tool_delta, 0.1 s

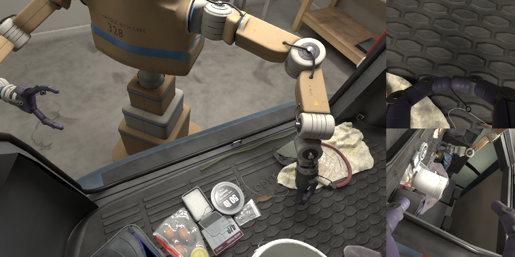R -391 583 464, 95 1 -32, 13 -91 38, 112, tips 0 -65 146, 0 64 147. L 433 753 251, 31 88 -36, -77 1 -64, 0, tips 0 7 130, 0 -5 131. Camera 800, 5 82 57, 100 -6 0

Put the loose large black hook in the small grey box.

R500500500500500500499t500500500i500500500 L499501499t500497498i500505497
